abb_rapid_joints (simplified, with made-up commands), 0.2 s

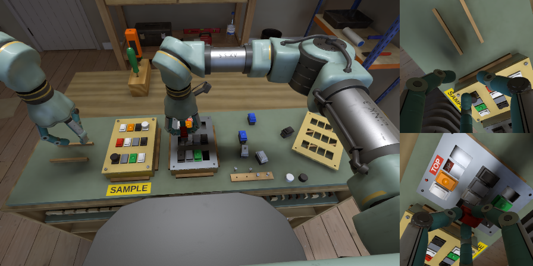R joints 89 10 -92 95 -128 106 46, 476 23 122, 5 0 -100, -100 -8 -5, 19, tips 0 -16 145, 16 8 146, -16 9 146. L joints 97 61 -98 112 -121 105 18, 446 325 148, 0 0 -100, 100 -1 0, 37, tips 0 27 146, 23 -14 147, -23 -14 147. Torso joints 329. Base. Head -4 52. Camera 101 -3 581, 61 -4 -79, -7 -100 0
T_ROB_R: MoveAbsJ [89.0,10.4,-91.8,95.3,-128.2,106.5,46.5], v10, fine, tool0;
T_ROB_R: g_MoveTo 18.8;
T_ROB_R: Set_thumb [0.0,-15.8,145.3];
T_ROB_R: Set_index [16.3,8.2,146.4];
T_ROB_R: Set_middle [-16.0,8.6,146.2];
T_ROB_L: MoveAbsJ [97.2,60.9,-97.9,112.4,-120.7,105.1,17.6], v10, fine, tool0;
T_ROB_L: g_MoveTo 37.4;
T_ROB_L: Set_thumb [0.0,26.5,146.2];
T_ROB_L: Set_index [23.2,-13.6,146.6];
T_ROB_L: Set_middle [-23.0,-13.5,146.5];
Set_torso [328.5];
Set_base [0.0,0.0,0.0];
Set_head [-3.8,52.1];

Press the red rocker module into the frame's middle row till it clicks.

T_ROB_R: MoveAbsJ [86.6,8.7,-92.0,93.3,-130.4,105.6,51.3], v80, fine, tool0;
T_ROB_R: g_MoveTo 4.2;
T_ROB_R: Set_thumb [0.0,-10.2,142.7];
T_ROB_R: Set_index [4.3,4.2,140.4];
T_ROB_R: Set_middle [-4.8,3.8,141.2];
T_ROB_L: g_MoveTo 37.1;
T_ROB_L: Set_thumb [0.0,26.3,146.4];
T_ROB_L: Set_index [22.5,-13.1,146.5];
T_ROB_L: Set_middle [-22.9,-13.2,146.4];
Set_base [-0.1,0.1,0.0];
